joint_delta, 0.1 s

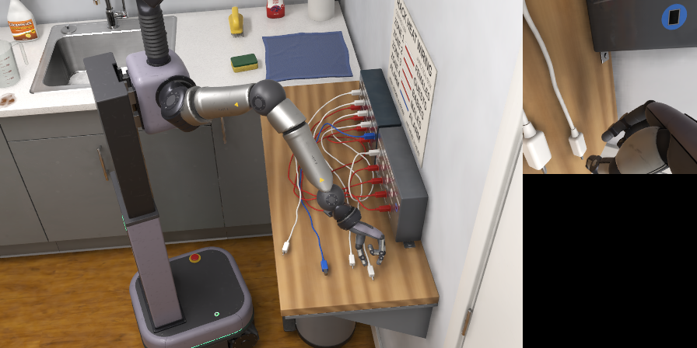R joints 127 38 -42 81 -36 13 -2, 399 -658 43, -17 -55 -82, 96 -29 0, 12, tips 13 22 105, 13 57 105, 6 37 62, -8 34 55. Torso joints 846. Base. Camera -174 -1566 1328, 23 70 -68, 93 -35 -5

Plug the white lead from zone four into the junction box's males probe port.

R484508509491500508498499t500500500i500500500m500500500r500500500 B500500500
